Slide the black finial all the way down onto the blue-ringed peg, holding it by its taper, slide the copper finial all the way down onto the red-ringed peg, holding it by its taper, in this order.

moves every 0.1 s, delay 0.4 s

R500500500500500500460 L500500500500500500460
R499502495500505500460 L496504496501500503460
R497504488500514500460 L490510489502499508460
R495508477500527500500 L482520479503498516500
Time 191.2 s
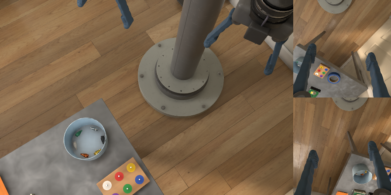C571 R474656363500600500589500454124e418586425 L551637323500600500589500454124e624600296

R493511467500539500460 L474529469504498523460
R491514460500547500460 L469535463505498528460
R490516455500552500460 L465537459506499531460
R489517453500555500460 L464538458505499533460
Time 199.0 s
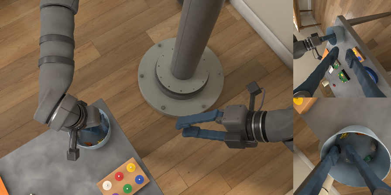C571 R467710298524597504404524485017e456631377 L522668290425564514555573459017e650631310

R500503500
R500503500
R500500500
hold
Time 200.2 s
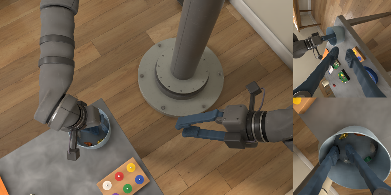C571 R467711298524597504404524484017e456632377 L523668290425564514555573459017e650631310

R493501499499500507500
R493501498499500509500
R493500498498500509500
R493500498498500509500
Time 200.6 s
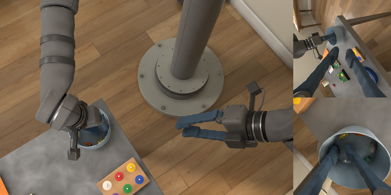C571 R467711298522598503404522484017e456632378 L523668290425564514555573459017e650631310

R493500499499500508500
R495498499
R498497499
R503495500500500497500
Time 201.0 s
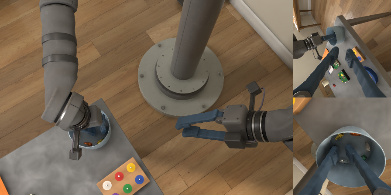C571 R464711297513599502402513484017e455631378 L523668290425564514555573459017e650631310

R508495501501500491500
R511497502502500487500
R512500502502500486500
R510501502501500489500
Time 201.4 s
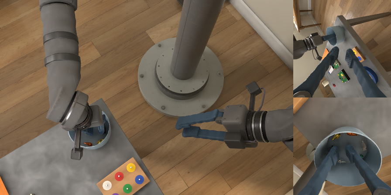C571 R463710297507600501402507484017e454630378 L523668290425564514555573459017e650631310

hold
hold
R500500500
hold
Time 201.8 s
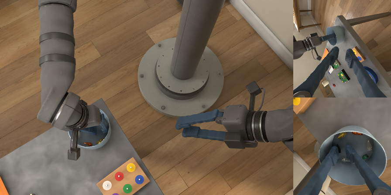C571 R466709298520598503403520484017e455631378 L523668290425564514555573459017e650631310

hold
hold
hold
hold
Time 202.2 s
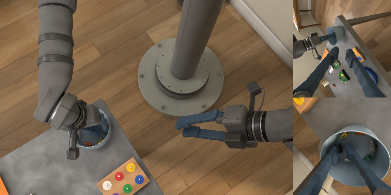C571 R467709298524597503404524484017e455631378 L523668290425564514555573459017e650631310

hold
R499501500501496500500
R498502501501491500500
R498503501501490500500
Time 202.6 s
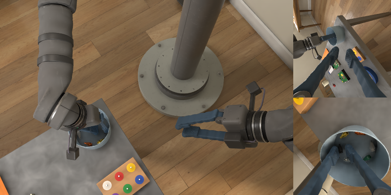C571 R467709298524597503404524484017e455631378 L523668290425564514555573459017e650631310

R498503501
R499503500
R500503500
R500503500
R500503500
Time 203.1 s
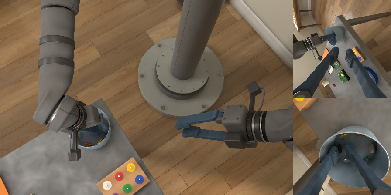C571 R467710298524597506406524478017e458631376 L523668290425565514555573460017e650631310

R499503500
hold
R500500500
hold
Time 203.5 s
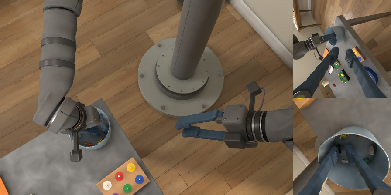C571 R466711298523597506406524476017e459631375 L523668290425564514555573459017e650631310

hold
hold
hold
hold
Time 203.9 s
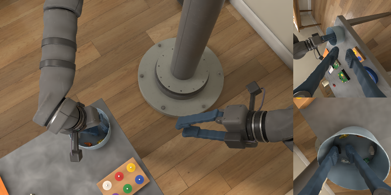C571 R466711298524597506406524476017e460631375 L523668290425564514555573459017e650631310

R498500499500500501500
R496500499499500503500
R494500498499500505500
R492500498498500507500
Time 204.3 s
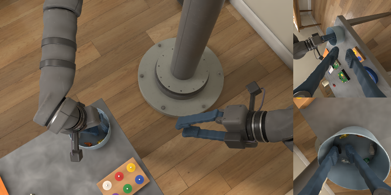C571 R466711298523597506406524476017e459631376 L523668290425564514555573459017e650631310

R491500498498500508500
R490500498498500509500
R491500498498500509500
R492500498498500508500
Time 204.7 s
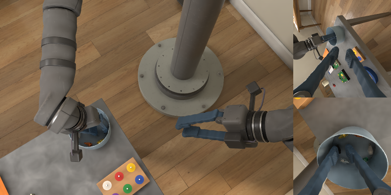C571 R465711298521598506405522476017e459631376 L523668290425564514555573459017e650631310

R494499498
R497498499
R503496500501500497500
R510496502502500491500
